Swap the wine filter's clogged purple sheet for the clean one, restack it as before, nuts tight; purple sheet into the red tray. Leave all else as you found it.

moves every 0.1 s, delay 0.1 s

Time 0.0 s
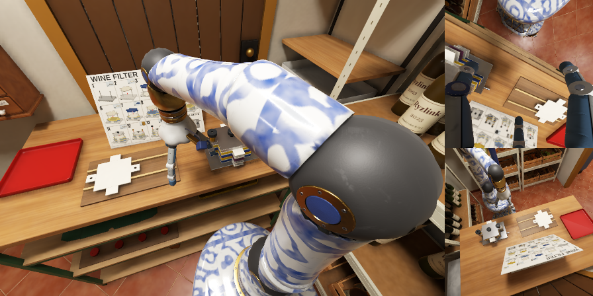C548 R470600330499600501404500472142t500418647i571541647m429541647e525532269

hold
R501498503t500506500i495497500m505497500
R503495507t500512500i490494500m510494500
R504495508t500511500i490494500m510494500
Rt500509499i491495499m509495499
Rt500506500i491495500m509495500
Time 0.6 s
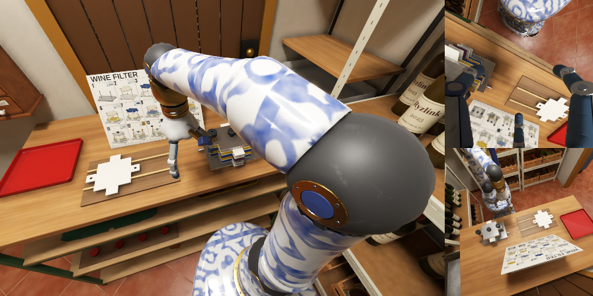C548 R472599333499600500404500472122t500431647i559534647m441534647e524532270

Rt500505500i490495500m510495500
Rt500506500i490494500m510494500
Rt500507500i490494500m510494500
R500500501500502500500t500508500i490494500m510494500
R500499502500506500500t500508500i490494500m510494500
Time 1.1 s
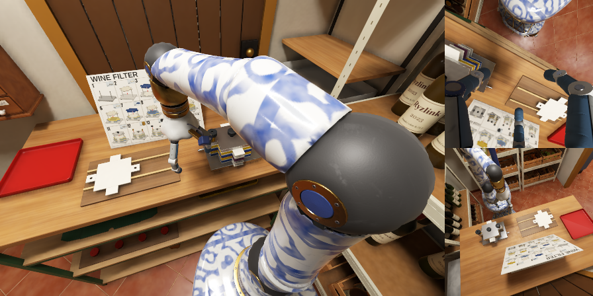C548 R472599333499600501404500473093t500441647i545526647m455526647e524532270

R501499504500511500500t500508500i490494500m510494500
R501499505500516500500t500508500i490494500m510494500
R501499507500520500500t500509500i490494500m510494500
R501499508500524500500t500510500i495497500m505497500
R502499509500529500500t500512500i496498500m504498500
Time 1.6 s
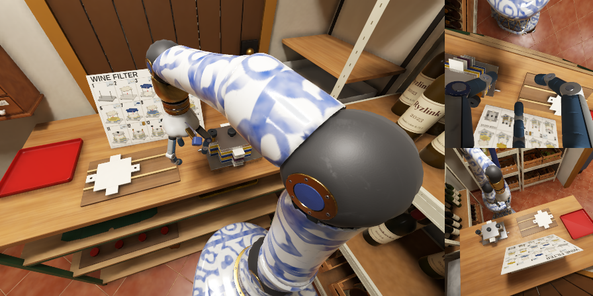C548 R472598336499600500400499503063t500454647i532518647m468518647e523532272

R503499510500533500500t500512500
R503499512500536500500t500507498i488493496m512493496
R503499513500539500500t500502500i499499500m501499500
R504499514500543500500t500502500
R504498515500546500500
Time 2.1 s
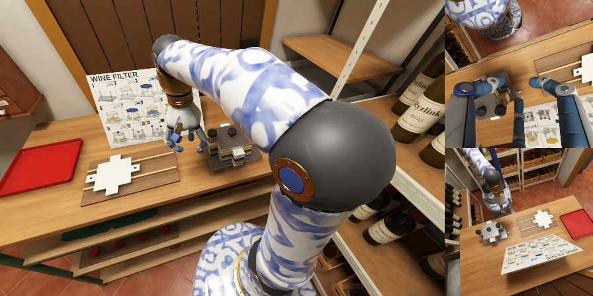C548 R474598342500600500424500565049t500464646i527515646m473515646e521532276

R505498516500548501500
R506499517500550500500i501501500m499501500
R506499517500551500500
R506499517500552500500
R507499517500553500500
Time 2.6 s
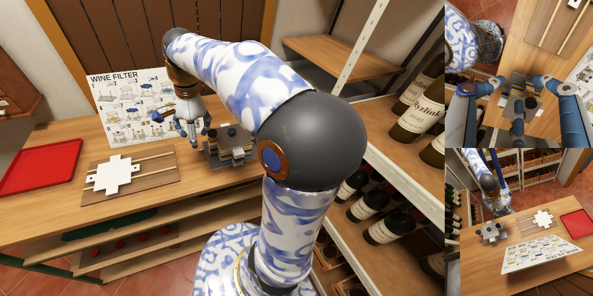C548 R476597351499600500503500600052t500466646i529517647m471517647e519533281

R508500517500553500500
R508500517500552499500
R508500516500552499500
R508500516500551499500
R508500515500549500500
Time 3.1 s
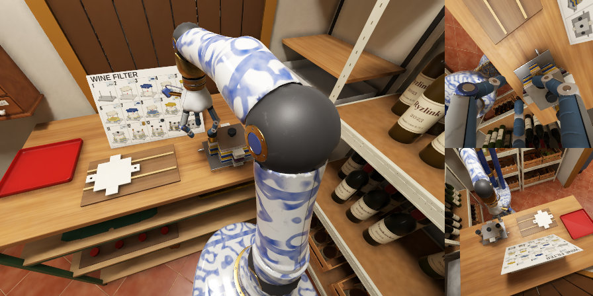C548 R480597359499600500582501557052t500466646i529517647m471517647e516534286

R508500515500547500500e500502510
R508500514501545499500e501502510
R509500513500542499500
R507500511500538499500
R507500510500535500500
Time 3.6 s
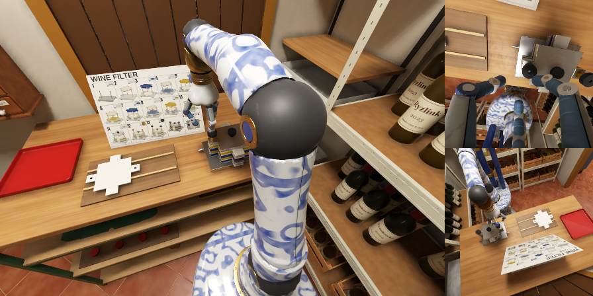C548 R484597366499600499599500488052t500466646i529517647m471517647e516535291

R506501509501531499500
R506500508501526499500
R504500507500522500500
R504500505500518500500
R503500504500513500500e503501503
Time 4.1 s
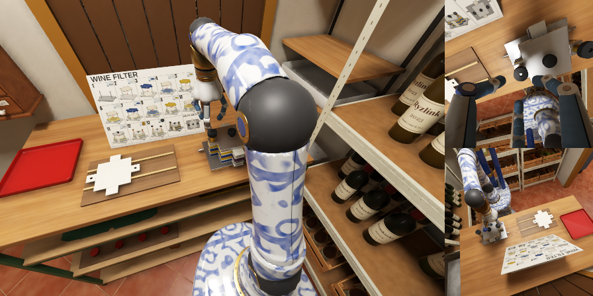C548 R487598370500600500580500440052t500466646i529517647m471517647e515537294

R502500502501508500500
R501500501500504500500
R500500500
hold
hold
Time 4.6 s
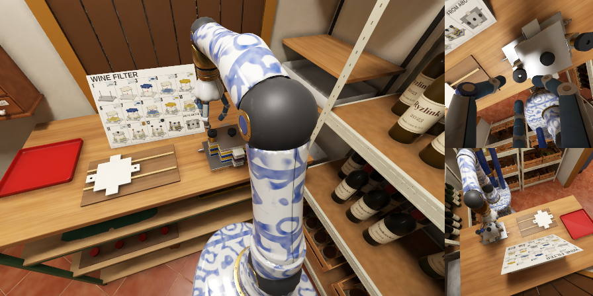C548 R488598371500600500575500434052t500466646i529517647m471517647e515537295

hold
R501510500501504500500
R501520499501508500500
R501528499500511499500
R501530499500512499500t500502500i497498500m503498500
R500525500500510500500t500508500i493496500m507496500
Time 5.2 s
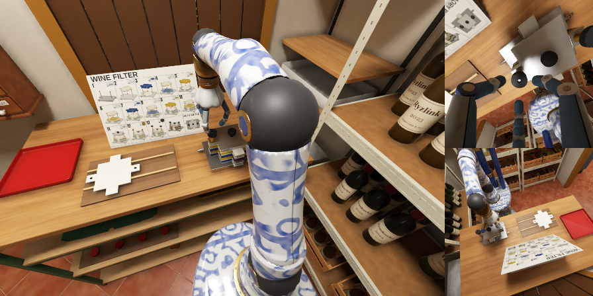C548 R488607371500600500567500426052t500466646i529517647m471517647e515537295

R500517500501506500500t500512500i489494500m511494500
R500508500501503500500t500503500i496498499m504498499
Rt500513495i482490492m518490492
R501500500t500522488i471483481m530483481
Rt500530482i463478471m538478470
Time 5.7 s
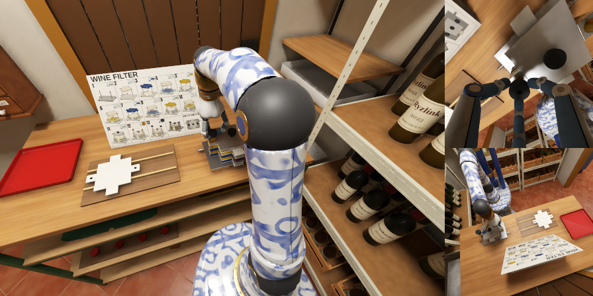C548 R488613371500600501560500420030t500478645i520512645m479512646e515537295

R500499501500496500500t500527484
R500499501500476500500m536478471
R500499501499454500500i466479473m536479472
R499498500499442500500
R499498500500440501500
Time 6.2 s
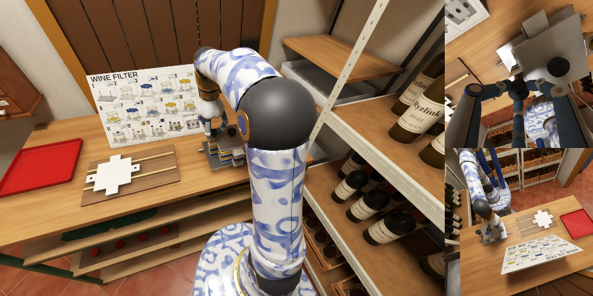C548 R488613371501600500583500444027t500479644i517512645m480511645e515537295

R500499500500440501500
R500499500500440500500
R500499500499440500500
R500499500499439500500
R500499500499440500500
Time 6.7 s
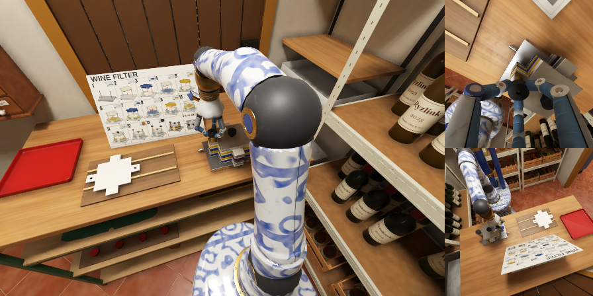C548 R488613371500600500583500555027t500479644i517512645m480511645e517537296

R501499500500440501500
R501499500499440501500
R501499500499440500500i468478473
R501499500500440500500
R501499500500440500500
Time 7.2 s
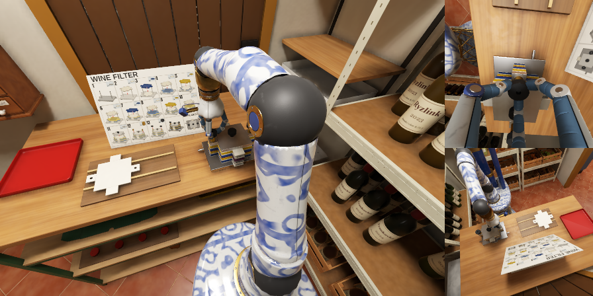C548 R488613371500600500491500600027t500479644i518511645m480511645e519537296

R501499501500439500500
R501499501499440500500
R501499501499440500500
R501499501500440500500
R501499501500440500500
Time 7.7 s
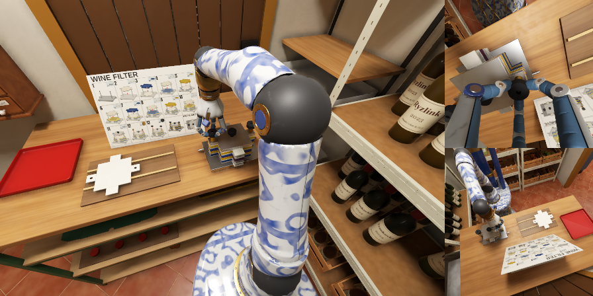C548 R488613371500600500408500539027t500479644i518511645m481511645e521537297

R501499501500439500500
R501499502500440500500e508501505
R501499502500440500500
R501499502500440500500
R501499502500439500500
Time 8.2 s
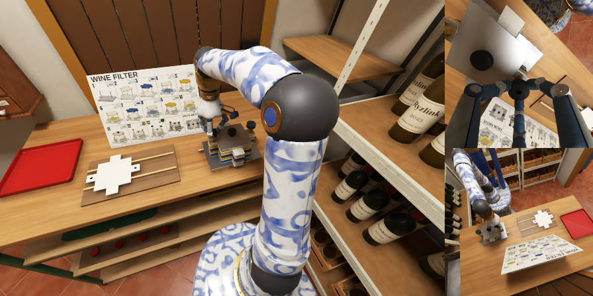C548 R488613371500600500422500438027t500479644i519511645m481512645e524537299

R500499502500439500500
R500499502500440500500
R500499502500440500500
R500499502500444500500
R500499502500464500500
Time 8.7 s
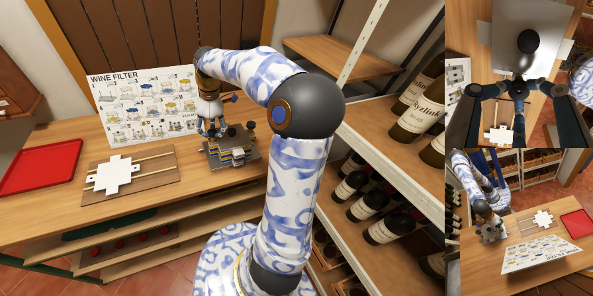C548 R488613371500600500518500402027t500479644i518511645m481512645e527538300

R500499502500486500500
hold
hold
R500500500500500500500
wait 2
R500500501
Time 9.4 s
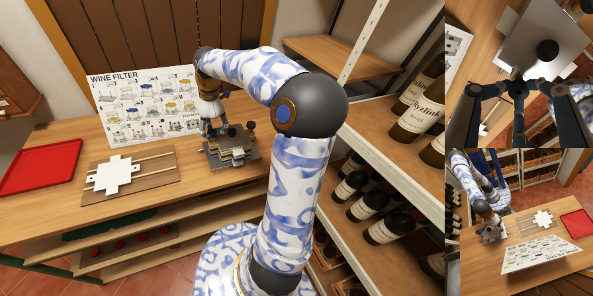C548 R488613371500600500540500408027t500479644i518511645m481512645e527538300

R500500500500500500500
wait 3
Rt500526486i468479475m534479474
R500499501500502500500t500513494i483489490m518489490
R500499502500508500500t500499500i499500500m501500500
R500499502500527500500i500501500m499500500
R500499501500547500500t500498500i501501500m499500500
R500500501501558500500t500498500m499499500
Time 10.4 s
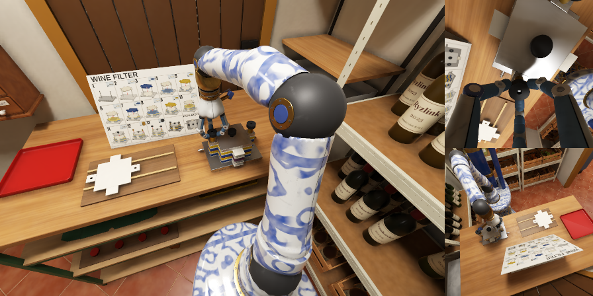C548 R488613371500600500505500400033t500477645i521512646m479514646e526538300

R500500500501560500500m500499499
R500500500500560500500i500500499
R500499500500560500500t500501499i499500499
R500499500500560499500t500501500
R500500499500559499500i498500499
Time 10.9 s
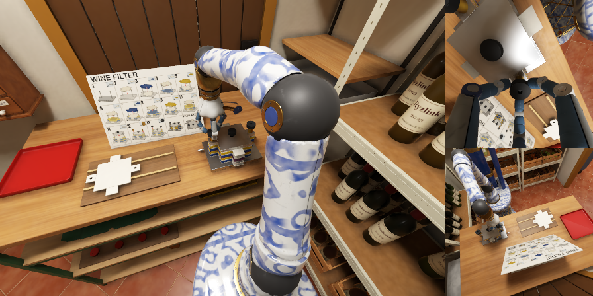C548 R488612371500600500414500449034t500476644i522512645m479513645e523537298

R500500500500559500500
R500500500501560500500
R500500500501560500500i498500500
R500500499500560500500
R500500500500559500500
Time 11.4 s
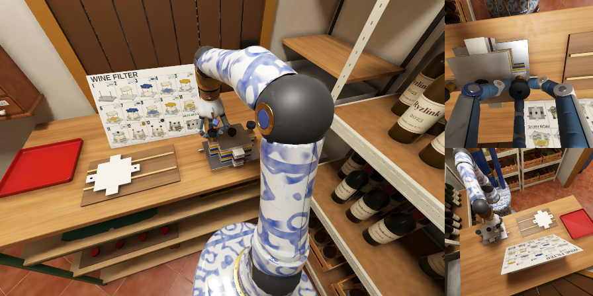C548 R488613371500600500414500551034t500476645i522513645m479513645e521537297

R500499500500559500500i497499499
R499499500500560500500i499499500
R499500500500560500500
R500500501500560499500t500501499
R500500500501560499500
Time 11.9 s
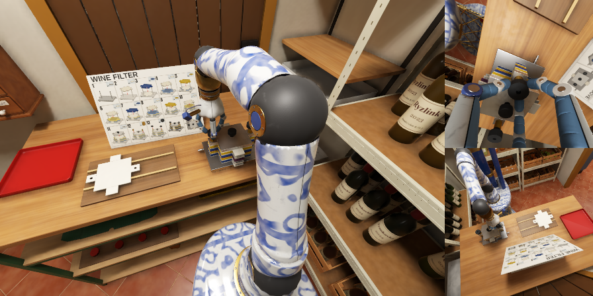C548 R488613371500600500503500600033t500475645i521512645m478513645e519537296

R500500500501560500500t500502499
R500500500501560500500
R501500500500560500500
R500500500500560500500i500500499
R500500501500559500500i500500499
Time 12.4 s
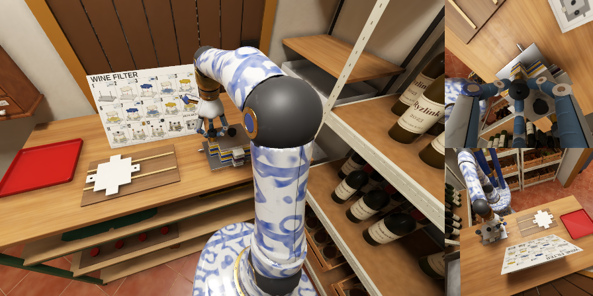C548 R488613371500600500589500545033t500476644i521512645m478513645e517537296

R500499501500560499500t500496502i502502501m499499501
R500499500501559499500t500495502i503502502m501498501
R500500500501559500500t500502500i495497499m506495498
R500500500501560500500t500518493i478487489m522487488
R500500501500556500500t500529484i465480475m534481475
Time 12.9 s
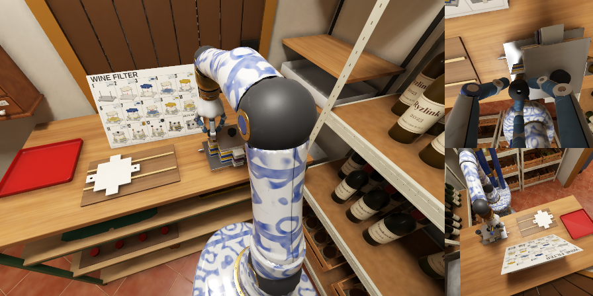C548 R488613371500600500583500444030t500477645i519511645m480513645e515537295

R499499501500536500500t500528484i466480473m535478472
R499499501500514500500t500526485
Rm533477473
hold
R499498501500496500500i466481474
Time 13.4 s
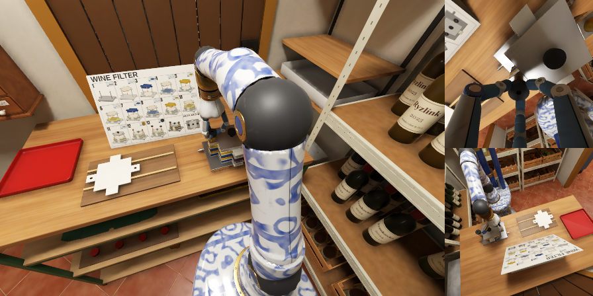C548 R488613371500600500560500420027t500479644i519511644m483514645e514537295

R499498501500476500500
R499498501500454500500
R499498500500441501500
R499498500500438501500
R499498500500438500500
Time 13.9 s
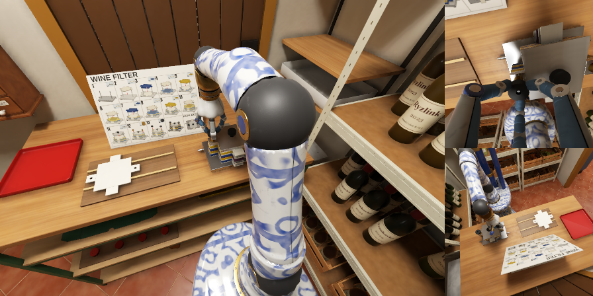C548 R488613371500600500598500483027t500479644i518511644m482513645e515537295

R499498500500439500500
R500499500500439501500
R500499500499439501500
R500498499499440500500
R500498499500440500500
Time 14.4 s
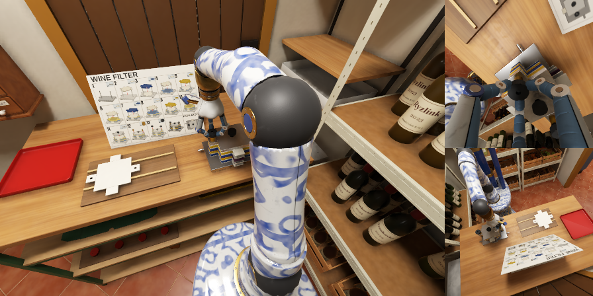C548 R488613371500600500561500579027t500479644i517511644m482512645e517537296

R501499499500440500500e507500502
R501499500499440500500
R501498500499439500500
R501498500500440501500m532477473
R502499500500440501500
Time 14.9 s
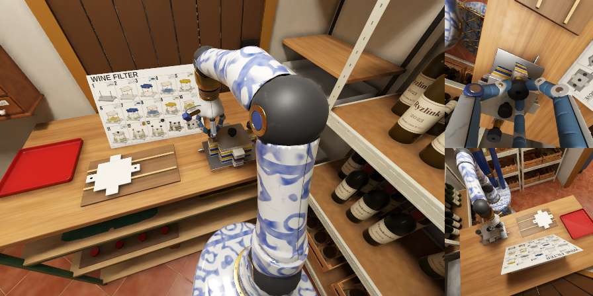C548 R488613371500600500459500591027t500478644i518511644m482512645e520537297

R502499501500440500500
R502499501499440500500
R502498501499440500500
R501499502500440500500
R501499502500440500500
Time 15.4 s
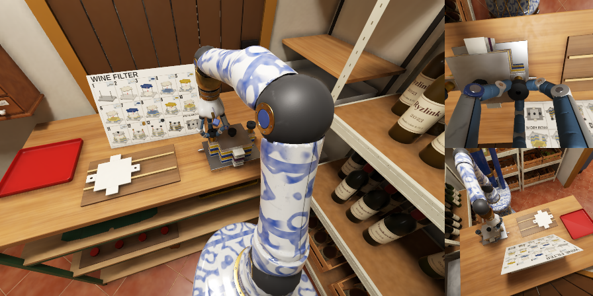C548 R488613370500600500400500508027t500478644i518511644m482512645e522537298

R501499502500440500500
R501499502500440500500
R501499502500440500500
R500499503500440500500
R500499502500439500500
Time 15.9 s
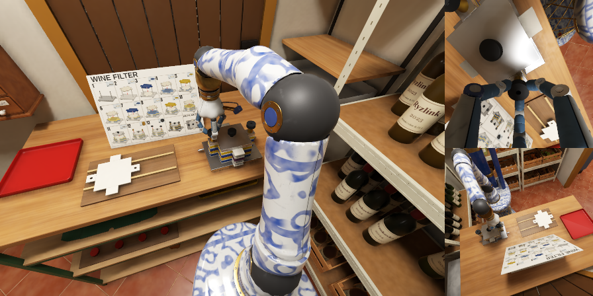C548 R488613371500600500446500416027t500479644i518511644m482512645e524537299

R499499502500440500500t500520490i474484483m526482482
R499499502499440500500t500507497i490494495m510493495
R499499502499447500500t500499500i500500501m500500501
R499499502500487500500t500499500i501500500m499500500e505501503
R499499501501531501500t500498500i501500500m499500500
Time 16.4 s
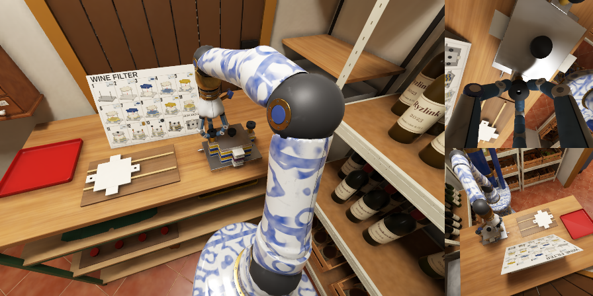C548 R488612371501600500525500403031t500477644i520513646m480514646e526538300

R500500501501555500500
R500500500500561500500i499500499m500498499
R500500500500561500500i498500499m501498499
R500500499500560500500t500501500
R499500500500560500500i496500498
